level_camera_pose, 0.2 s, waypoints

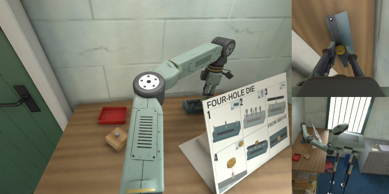R 303 381 526, 0 100 0, 15 0 99, 28. Base. Camera 1352, 0 59 81, 100 0 0
R576595382500600500515500599028 B500500500

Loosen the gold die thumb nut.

R576595382500600500468500595000
